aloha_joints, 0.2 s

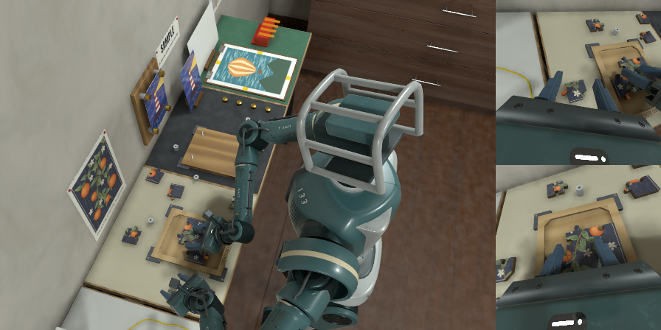R joints 61 4 -112 95 8 -88 -68, 435 49 27, 78 1 -63, 1 -100 0, 58. L joints 75 70 -121 124 -10 -33 -90, 428 230 71, 69 -33 -64, -43 -90 0, 58. Torso joints 445. Base. Camera 106 626 1391, 14 -55 -83, -96 -28 2
[1.309, 1.223, -2.117, 2.157, -0.172, -0.569, -1.565, 0.53, 1.072, 0.066, -1.961, 1.665, 0.137, -1.528, -1.186, 0.53, 0.445, 0.000, 0.000, 0.000]

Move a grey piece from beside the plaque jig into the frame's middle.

[1.310, 1.223, -2.118, 2.158, -0.172, -0.569, -1.565, 0.53, 1.076, 0.069, -1.947, 1.682, 0.152, -1.551, -1.185, 0.53, 0.445, 0.000, 0.000, 0.000]
